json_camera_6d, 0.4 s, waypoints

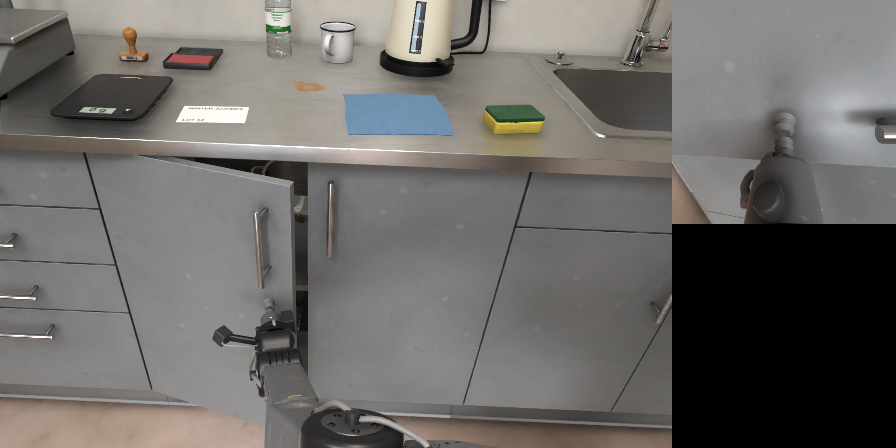R -133 156 989, -21 -43 88, -6 -89 -45, 40. Camera 1303, 3 -82 -58
{"arm": {"position": [-0.133, 0.156, 0.989], "rotation": [-0.976, 0.144, -0.160, -0.059, -0.893, -0.446], "gripper": 0.040}}

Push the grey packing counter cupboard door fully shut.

{"arm": {"position": [-0.117, 0.122, 1.038], "rotation": [-0.975, 0.147, -0.165, -0.059, -0.892, -0.448], "gripper": 0.040}}
